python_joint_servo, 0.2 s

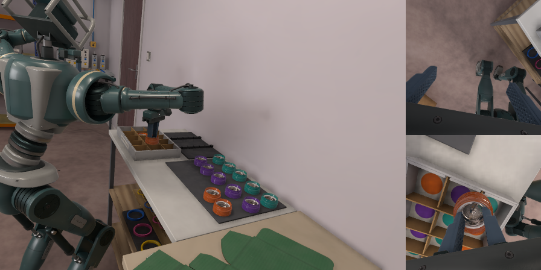R joints 108 65 -108 128 -85 85 -29, 353 -248 107, 0 -1 -100, -100 -2 0, 29. L joints 140 64 -110 111 119 -107 47, 358 302 301, 0 0 -100, 0 -100 0, 110. Torso joints 317. Base. Camera -597 -900 499, 88 37 -30, 43 -89 15
right.servo_j([1.891, 1.127, -1.880, 2.232, -1.477, 1.478, -0.507])
right.gripper.move(0.029)
left.servo_j([2.446, 1.119, -1.915, 1.936, 2.081, -1.861, 0.828])
left.gripper.move(0.110)
torso.move(0.317)
base.move(0.000, 0.000, 0.000)

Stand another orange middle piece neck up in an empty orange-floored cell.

right.servo_j([1.874, 0.924, -1.864, 2.158, -1.448, 1.429, -0.387])
right.gripper.move(0.034)
left.servo_j([2.447, 1.119, -1.914, 1.933, 2.083, -1.863, 0.827])
torso.move(0.316)
